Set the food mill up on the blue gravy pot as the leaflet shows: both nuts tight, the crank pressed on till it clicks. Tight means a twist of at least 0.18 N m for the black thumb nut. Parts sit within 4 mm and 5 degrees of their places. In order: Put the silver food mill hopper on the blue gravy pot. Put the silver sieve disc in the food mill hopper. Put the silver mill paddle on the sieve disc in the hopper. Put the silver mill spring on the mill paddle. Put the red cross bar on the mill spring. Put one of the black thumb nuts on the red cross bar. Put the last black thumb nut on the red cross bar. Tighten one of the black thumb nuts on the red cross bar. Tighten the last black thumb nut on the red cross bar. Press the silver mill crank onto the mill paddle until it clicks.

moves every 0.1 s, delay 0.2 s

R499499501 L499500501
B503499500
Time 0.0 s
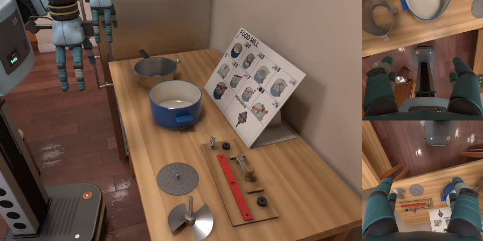C539 R439589405500600500494500600112t519434631i519566631m481566631r481434631e376535362 L441590476500600500506500400112t519566631i519434631m481434631r481566631e417567541

B509498501
B518496501
B528494502
B537491503
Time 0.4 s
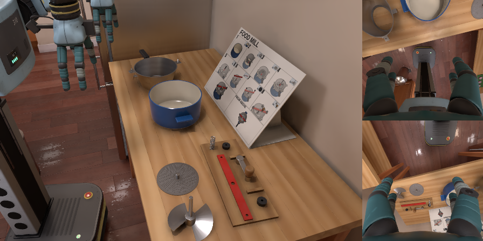C539 R442588405500600500494500600112t519434631i519566631m481566631r481434631e380535362 L444590476500600500506500400112t519566631i519434631m481434631r481566631e421568541

B544490504
L501500500 B549489504
B552488503
B554487504
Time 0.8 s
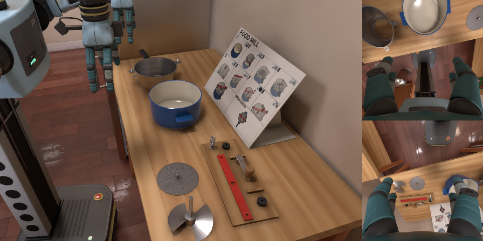C539 R462589403500600500493500600112t519434631i519566631m481566631r481434631e399535359 L463590474500600500507500400112t519566631i519434631m481434631r481566631e438568538

B554488504
B552488504
B549489503
R497499501 B544490503
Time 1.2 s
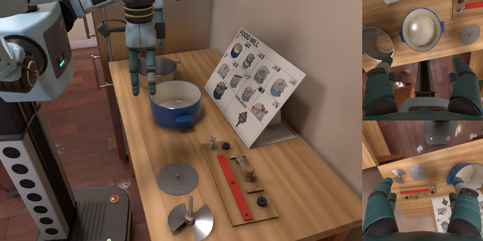C539 R485589400500600500492500600112t519434631i519566631m481566631r481434631e422535356 L486590471500600500508500400112t519566631i519434631m481434631r481566631e460568536

B538492503
B530493503
B521495502
B511497501
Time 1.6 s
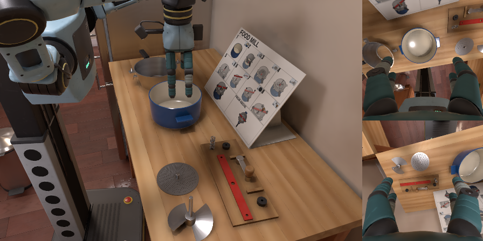C539 R503589399500600500491500600112t519434631i519566631m481566631r481434631e440535354 L502590470500600500509500400112t519566631i519434631m481434631r481566631e476567534

hold
hold
hold
hold
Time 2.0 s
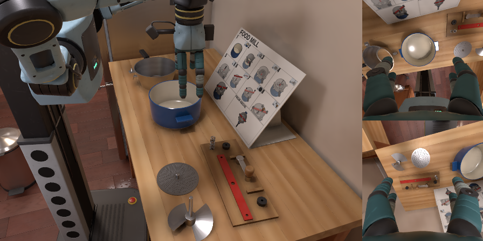C539 R505589398500600500491500600112t519434631i519566631m481566631r481434631e443535353 L504590470500600500509500400112t519566631i519434631m481434631r481566631e478567534

hold
hold
hold
hold
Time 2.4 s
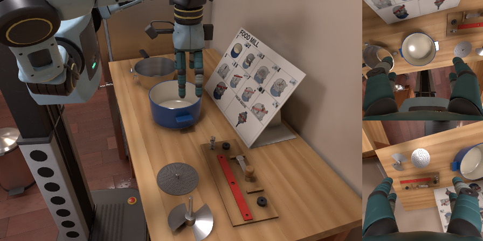C539 R506589398500600500491500600112t519434631i519566631m481566631r481434631e443535354 L505590470500600500509500400112t519566631i519434631m481434631r481566631e478568534

R498520501e509511491 L490507518500491500500t500498500i500502500m500502500r500498500e491495522
R499543501e514517487 L483517536500481500500t500493502i500510503m500510503r500490503e478490544
R500567501e518521486 L476526555500472500500t500496500i500505500m500505500r500495500e462484564
R499579502e520519491 L470531566500466500500t500496499i500504499m500504499r500496499e451488571
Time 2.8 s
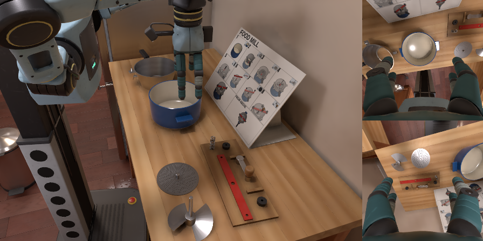C539 R505594398500600500491500600112t519434631i519566631m481566631r481434631e445537352 L503592473500600500516500401111t519564632i519436632m481436632r481564632e476566539

R498586502e523517495 L466533571499462501500t500498499r500499499e446500570
R497588501t500504500i500496500m500496500r500504500e527515500 L463534573499461501500t500496499i500503499m500503499r500497499e442514566
R496585500500498499500t500508503i500488504m500488504r500512504e529515503 L463535573500461501500t500495500i500505500m500505500r500496500e439523560
R496579499500494499500t500504500i500496500m500496500r500504500 L464536573500461501500t500495500i500505500m500505500r500495500
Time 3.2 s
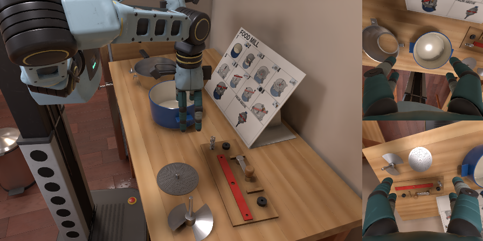C539 R506621399499600500491500600112t519435631i519565631m481565631r481435631e452543349 L494602495501600499553499415101t519559631i519441631m481441631r481559631e460565562

R495565498500488499500t500510499i500490499m500490499r500510499 L465535573500460501500t500494500i500505500m500505500r500495500
R494551498501483499500 L464535573500460502500t500495500i500505500m500505500r500490500
R493539498501479499500t500509499i500492499m500492499r500508499 L464535572501460501500t500495500i500505500m500505500r500496500
R493532497500478499500t500511499i500490499m500490499r500510499 L464535572501461501500t500494500i500505500m500505500r500491500
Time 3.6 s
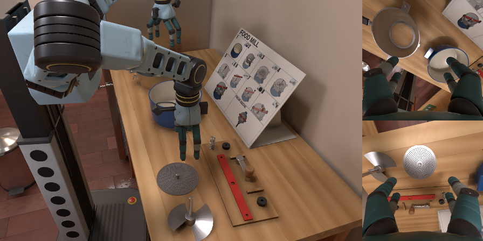C539 R505643398499600500481500598092t519446631i519554632m481554632r481446632e461547351 L483614518501600498584498445089t519552631i519447631m481447631r481552631e436575578

R494526497500478499500t500512500i500489500m500489500r500511500 L464535572501461501500t500494500i500505500m500505500r500496500
R495521498500480499500t500512500i500489500m500489500r500511500 L464535573501460501500t500494500i500511500m500511500r500490500
R496521498500486499500t500513500i500488500m500488500r500512500 L464536573501460501500t500494500i500505500m500505500r500496500e419527487
R496522498500492500500t500512500i500488500m500488500r500512500 L464535571502460501500t500494500i500510500m500510500r500496500e429523481
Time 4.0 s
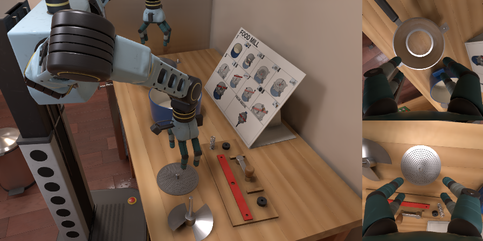C539 R503653398500600500458500591068t519459631i519543631m481543631r481457631e464551351 L472625541501600498599498486075t519545631i519453631m481453631r481545631e408586582

R497517498500496500500t500512500i500488500m500488500r500512500 L467534566502461501500t500495500i500505500m500505500r500496500e441518479
Rt500505500i500488500m500488500r500512500 L471532558502463501500t500495500i500505500m500505500r500496500e453512480
R499504499t500505500i500495500m500495500r500505500 L477529545501474501500i500504500m500504500r500495500
Rt500503500i500494500m500494500r500506500 L483524532501485501500t500495500i500508500m500508500r500493500
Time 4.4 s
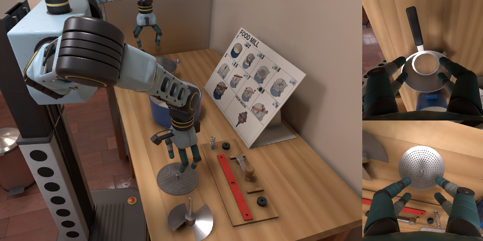C539 R502658397500600500451500587041t519473631i519530631m481530631r481470631e467553352 L462636563501600498596499528061t519538631i519461631m481461631r481540631e387593576

Rt500508498i500489497m500489497r500511497 L489516519t500488498i500519497m500519497r500482497
Rt500501500i500497500m500497500r500503500 Lt500500501i500500499m500500499r500499500
Lt500503500i500495500m500495500
Rt500498501i500503501m500503501r500497501 Lt500506501
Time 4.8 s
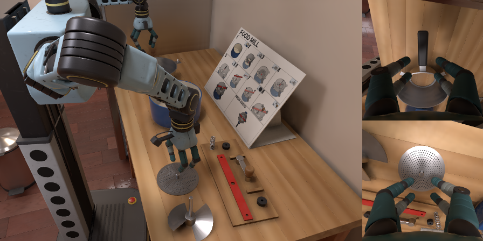C539 R502659397500600500451500587027t519478630i519521630m481521630r481479630e467553352 L458643571500600499591500541041t519530630i519473630m481473630r481528630e381593573

L499500500501500500500
hold
hold
hold
hold
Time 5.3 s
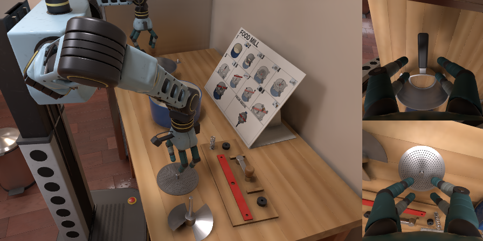C539 R502659397500600500451500587032t519476631i519524631m481524631r481476631e467553352 L458643571500600500591500541055t519536631i519464631m481464631r481536631e381593573

R499499499 L499499499
hold
hold
L499499499
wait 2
R500513499t500505500i500495500m500495500r500505500 L500507498t500495500i500505500m500505500r500495500
R501525499 L500515496
R501533499t500501500i500499500m500499500r500501500e518520504 L500524496t500495500i500505500m500505500r500495500
R501531499t500507498i500489497m500489497r500511497e514524499 L500529497t500496500i500505500m500505500r500495500
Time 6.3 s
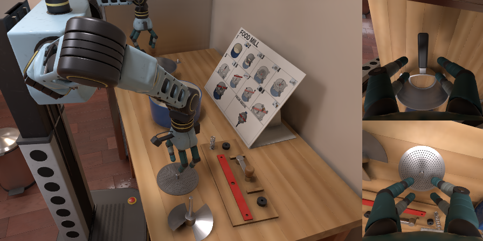C539 R502660397500600500451500587027t519478631i519522631m481522631r481478631e469554353 L458644571500600500591500541052t519534631i519466631m481466631r481534631e381593573

R499522499t500505500i500495500m500495500r500505500e508519497 L499529499t500496499i500506499m500506499r500493499
Re504511498 L498525499t500487497i500519496m500519496r500480495
Rt500503501i500498501m500498501r500502501 L498516499t500496499i500506499m500506499r500493498
Rt500504500i500496500m500496500r500504500 Lt500502501i500497501m500497501r500504501
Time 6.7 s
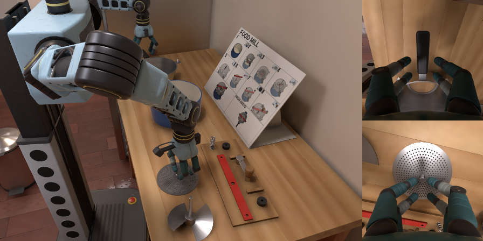C539 R503670397500600500451500587014t519484630i519515630m481515630r481485630e473560353 L458653571500600500591500541040t519528631i519472630m481472630r481527631e382592574

Rt500505500i500495500m500495500r500505500 Li500491502m500491502r500510502
Rt500507497i500490496m500490496r500510496 Lt500496501i500503502m500503502r500504502
Rt500516492i500475487m500476487r500524487 L499500499t500488501i500511501m500511501
Rt500524486i500465476m500468477r500532477 Lt500488500r500499500
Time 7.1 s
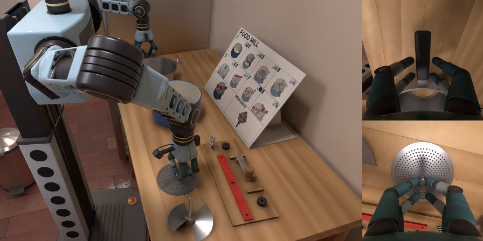C539 R503670397500600500451500587009t519488631i519513631m481511631r481489631e473561353 L458656570500600500591500541037t519527631i519474631m481474631r481527631e382592574

R499500499t500521488i500468479m500475483r500525483 Lt500497499i500505499m500505499r500494499
Rt500521489i500467479m500475483r500525483 L499500500t500488494i500519491m500519491r500477492
Lt500477488i500534481m500533481r500463483
Rt500521488i500467478m500474482r500526482 Lt500471484i500539474m500539474r500461477
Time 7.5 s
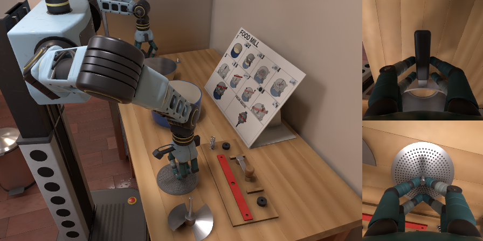C539 R503670397500600500451500587005t519490630i519511630m481505628r481495628e473561352 L458656570500600500591500541022t519520632i519481632m481481632r481524631e382592574

Lt500472485m500538475r500463478
Lt500473486r500464479
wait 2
R498482498 L499479499
R498463495 L500459498e499504499
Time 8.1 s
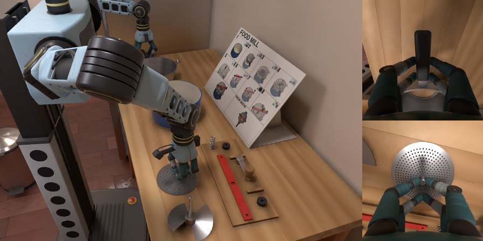C539 R503670397500600500451500587005t519490630i519511630m481505628r481495628e473561352 L458656570500600500591500541019t519518630i519483631m481483631r481519630e382592574

R495446487 L504442495500503500500e506503503
R491439478i500466477 L510437492500508500500e517501509
R487439468 L524442490499518500500e533494517
R485442462 L538454489499529500500e547490521
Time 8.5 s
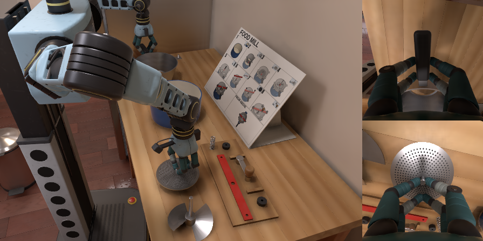C539 R502659395501600500451500587005t519490630i519511630m481505628r481495628e462556346 L459644570500600500592500539019t519518630i519483630m481483631r481519630e383593574

R483446457499500501500 L550467484498537500500e557486522
R482449456e438507478 L556477478498540500500
R481452457e443495490 L558483469498541500500
R481455460 L558486461498541499500
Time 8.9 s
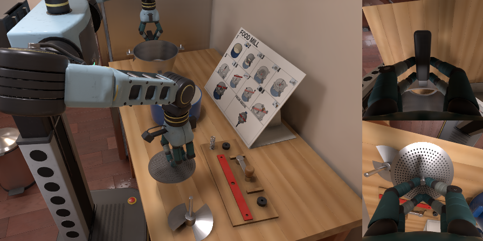C539 R498641383501600501452500588005t519490630i519511630m481505628r481495628e440559335 L471630566499600500600501510019t519518630i519483630m481483631r481519630e400589581

R484462466 L557489455498541499500
R487471473 L555491451498541499500
R492482482 L552494448497541500500
R495491490500500501500 L549495446498542500500e566483482
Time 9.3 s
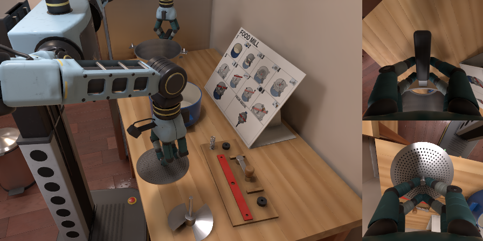C539 R493627371501600500451500587005t519490630i519511630m481505628r481495628e426554335 L490626555498600500594501465019t519518630i519483630m481483631r481519630e423583582

L545496443498542500500
R498498498 L542497439498541500500
L537497434498541501500
L533498430498541501500
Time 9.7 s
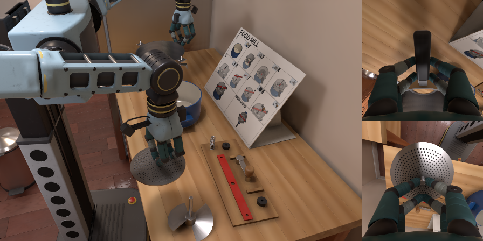C539 R492624367500600500451500587005t519490630i519511630m481505628r481495628e423553336 L506625537498600500568502427019t519518630i519483630m481483631r481519630e444578575

L528498427498541501500
Ri500465476m500473482r500527482 L523498425498541501500
L517498423498542501500t500475487r500464478e546495450
L512498422499542501500e542495446
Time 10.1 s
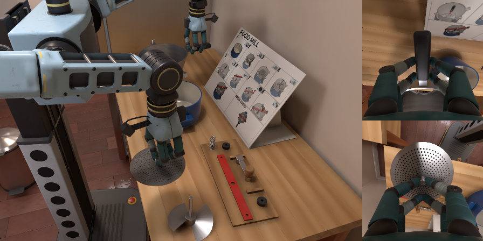C539 R492624367500600500451500587005t519490630i519511630m481505628r481495628e423553336 L517625515496600501529502404019t519518630i519483630m481483631r481519630e463576562

L506498422499542501500e537496444
L501499423499541501500e532498443
L495499425499541502500e526499444
Rt500520489i500466477m500474482r500526482 L490499427500541502500
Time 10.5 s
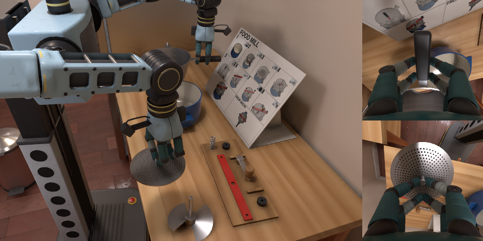C539 R492624367500600500451500587005t519490630i519511630m481505628r481495628e423553336 L522625490496600502483502402019t519518630i519483630m481483631r481519630e475574545

L483498431500541502500
L478499436500541501500
L473499442500541501500
L469499448501541501500
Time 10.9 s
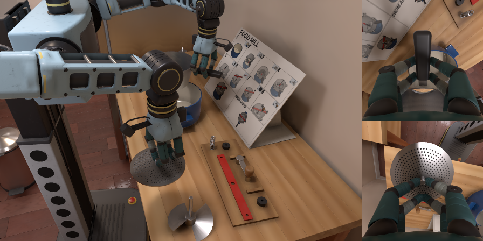C539 R492624367500600500451500587005t519490630i519511630m481505628r481495628e423553336 L519625467496600504441501419019t519518630i519483630m481483631r481519630e481574528

L466499455501540501500
Rt500520490i500467478m500475483r500525483 L466500462501537501500
L477503468501527501500
L490506474
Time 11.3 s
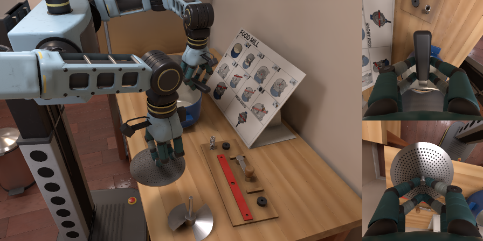C539 R492624367500600500451500587005t519490630i519511630m481505628r481495628e423553336 L510625450498600506412501453019t519518630i519483630m481483631r481519630e483574517

Rt500519490 L498505483
L500503491
Rm500476484r500524484
Ri500468479
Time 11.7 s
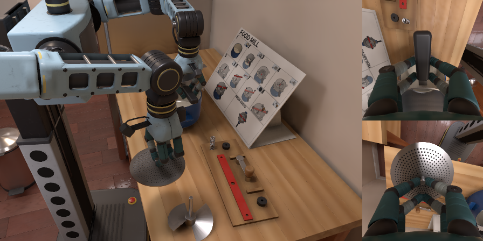C539 R492624367500600500451500587005t519490630i519511630m481505628r481495628e423553336 L506627442499600507405501470019t519518630i519483630m481483631r481519630e483575511

hold
hold
hold
Lt500475489m500538474r500463477
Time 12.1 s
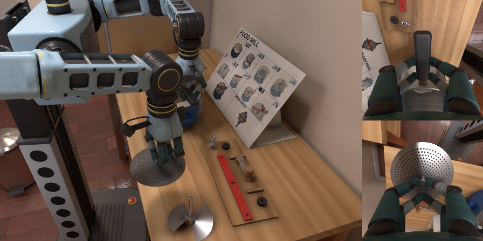C539 R492624367500600500451500587005t519490630i519511630m481505628r481495628e423553336 L506627441499600507405501470019t519518630i519483630m481483631r481519630e483575511

R498499502
hold
R498498502
hold
hold
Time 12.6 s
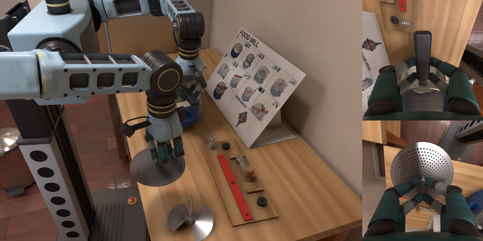C539 R492624367500600500451500587005t519490630i519511630m481505628r481495628e423553336 L506627441499600507405501470019t519518630i519483630m481483631r481519630e483575511

hold
L499505502503501502500
L499513503505502503500
L498520503
L498523503
L498521502
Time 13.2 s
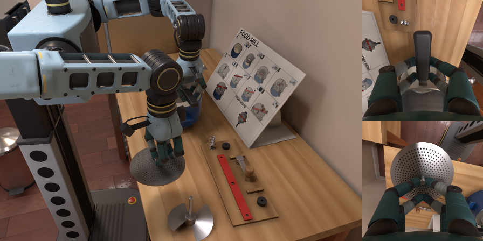C539 R492624367500600500451500587005t519490630i519511630m481505628r481495628e423553336 L507630441497600509404500471019t519518630i519483630m481483631r481519630e483577509

L498520502t500481492i500531483m500531482r500471484
Lt500493498i500511496m500511496r500489496
L498506501t500501500i500499500m500499500r500501500
Lt500503500i500497500m500497500r500503500
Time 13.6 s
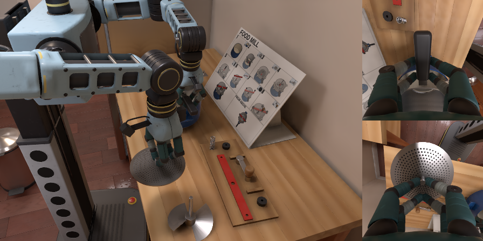C539 R492624367500600500451500587005t519490630i519511630m481505628r481495628e423553336 L506637442497599510404499472019t519518630i519483630m481483631r481519630e483580509

Lt500505500i500495500m500495500r500505500
Rt500519491i500467478 L499500502501500500500t500515500i500485500m500484499r500515500
Lt500513501i500485500m500484500r500512501
L499499501t500509501i500490500m500489500
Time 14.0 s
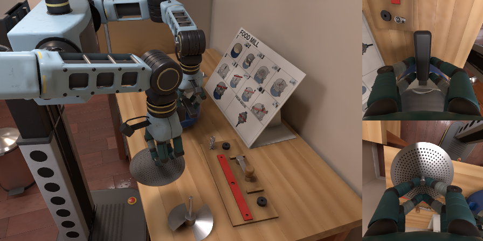C539 R492624367500600500451500587005t519490630i519511630m481505628r481495628e423553336 L506638442496599511404500472028t519523630i519478631m481479631r481523630e483580508

Lm500496500
Rt500519491i500469479m500477485r500523485
hold
hold
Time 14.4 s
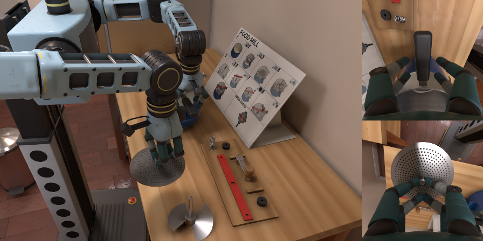C539 R492624367500600500451500587005t519489630i519511630m481505628r481495628e423553336 L506638442496599511404500472051t519534631i519466631m481466631r481533631e483580508

Rt500518492i500470481m500478486r500522486
hold
L498500503
Rt500517492i500471482m500479487r500521487
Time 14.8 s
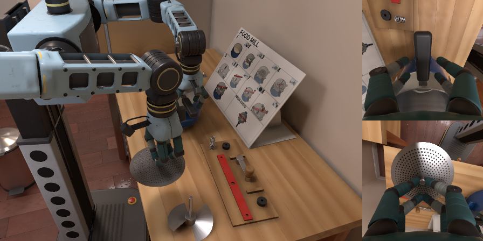C539 R492624367500600500451500587005t519489630i519510630m481505628r481495628e423553336 L506638442496599511404500472052t519534631i519466631m481466631r481534631e483580508

Ri500472482
Rt500516492i500473483m500480488r500520488
Rm500481489r500519489
Rt500516493i500473484
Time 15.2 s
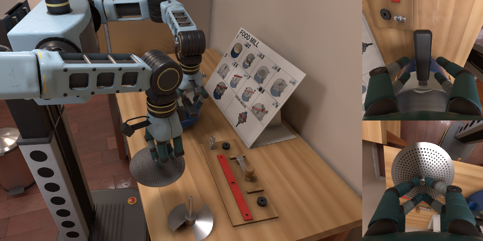C539 R492624367500600500451500587005t519489630i519511630m481505628r481495628e423553336 L506638442496599511404500472052t519534631i519466631m481466631r481534631e483580509

hold
Re502510495
Re503528487
Rt500515493i500474484m500482489r500518489e505543482
Re507549482
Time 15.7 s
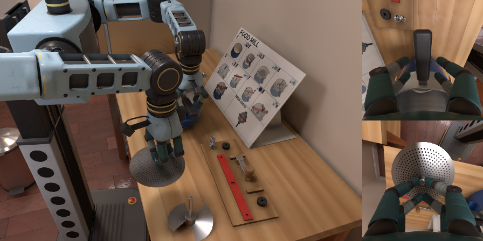C539 R492624367500600500451500587005t519489631i519510630m481505628r481495628e423556334 L506638442496599511404500472052t519534631i519466631m481466631r481534631e483580509

Ri500475485m500482490r500518490e508547485
Re509542489
Re509537492
Re509530495
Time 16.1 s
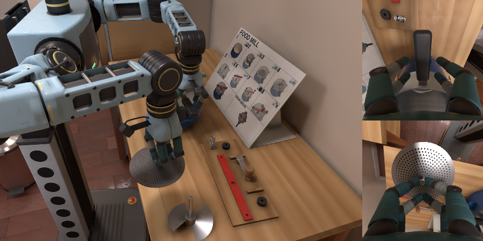C539 R492624367500600501452500587005t519489631i519510630m481505628r481495628e425570329 L506638442496599511404500472052t519534631i519466631m481466631r481534631e483580509

Re507525496
Re507522497
Ri501475486m500483490r500517490
Ri501475486e506516499 Le501500498
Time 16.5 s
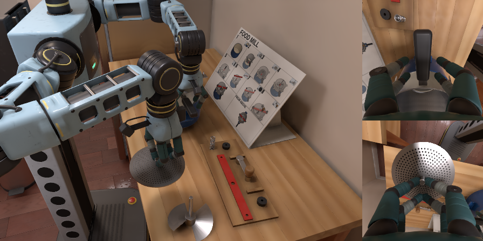C539 R492624367500600501451500587005t519489631i519510630m481505628r481495628e427579328 L506638442496599511404500472052t519534631i519466631m481466631r481534631e483580509

Ri501475486e506515498
Ri501475486e506514499
R499499501499500500500e505513500 Le501502499
Re504512500
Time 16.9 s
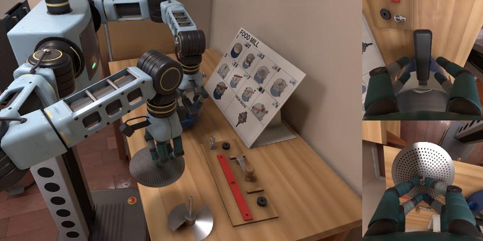C539 R492624367500600500451500587005t519489631i519510630m481505628r481495628e428584328 L506638442496599511404500472052t519534631i519466631m481466631r481534631e483580509

Re505512500 Le500496499
R499488503 L499488503
R499469506 L499469505
R500457520 L499455515500493500500
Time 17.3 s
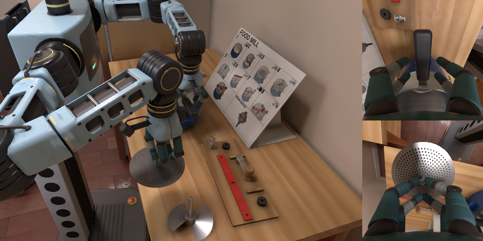C539 R492623367500600500451500587005t519489631i519510630m481505628r481495628e429587328 L506637442497599511404500472052t519534631i519466631m481466631r481534631e483579509

R502456541 L500452528499482500500
R504468562 L501461544498469499500
R505484577e556465517 L503473557498457499500
R505497584 L503484566498450499500
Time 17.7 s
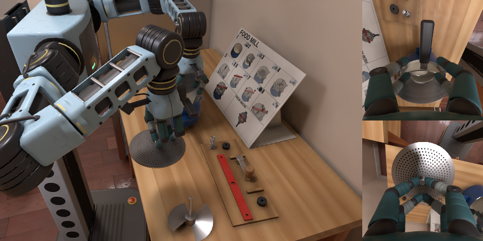C539 R493611377501600499452501587005t519489631i519510630m481505628r481495628e440582329 L506624449496599510410500457052t519534631i519466631m481466631r481534631e482572516

R504504586 L503490571498445499500
R503507586 L502494573499444499500
R503509586i501476486 L502495575499443499500
R503509587e559475557 L502496575500443499500
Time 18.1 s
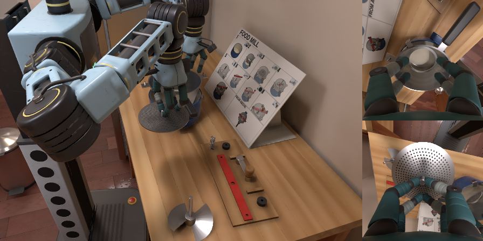C539 R495611403500600498452502587005t519489631i519510630m481505628r481495628e460570338 L508619470494600503447500415052t519534631i519466631m481466631r481534631e478571537

R504509588e554476564 L502497576500443498500
R504509588 L502497576501444498500
R504509588 L502497576501444498500
R504510588i501476486 L502497576502444498500
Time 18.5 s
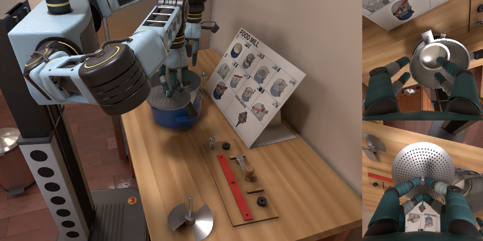C539 R497614430500600498452502587005t519489631i519510630m481505628r481495628e478562358 L509618494495600499507499400052t519534631i519466631m481466631r481534631e467571556

R504510587i501476486 L502497575502443498500
R504510583i501476486 L502497572502445498500
R503510577i501476486 L502497567502449499500
R502511565i501476486 L502497557503456499500
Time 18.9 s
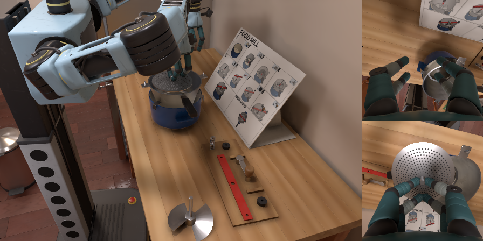C539 R499617458500600498452502587005t519489631i519510630m481505628r481495628e488560383 L511617518499600497563499422052t519534631i519466631m481466631r481534631e454573569

R501512549i501476486 L501497545503465500500
R500511531i501476486 L500498530502476500500e487499507
Ri501476486 L500499516502486500500
R499503506i501476486 L499499506
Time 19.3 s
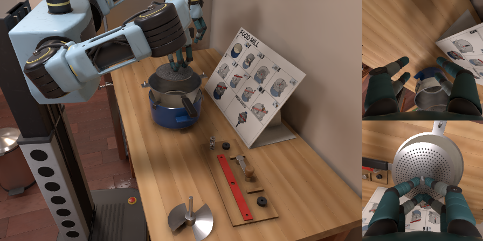C539 R500621476500600498452502587005t519489631i519510630m481505628r481495628e490562401 L511617534500600499589500455052t519534631i519466631m481466631r481534631e447575574

Ri502476486
Ri502476486
Ri502476486
Ri502476486
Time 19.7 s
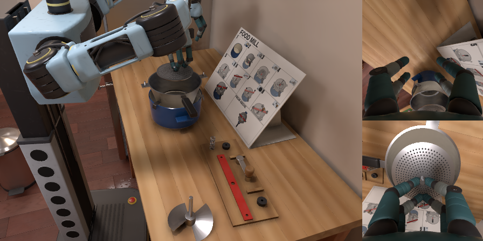C539 R500622478500600499451501587005t519489631i519510630m481505628r481495628e490562402 L511617536500600500592500461052t519534631i519466631m481466631r481534631e446574574

Rt499515493i502476486
R499499498i502476486 L499499497
R499499497i502476486 L499499496
Rt500515493i502476486
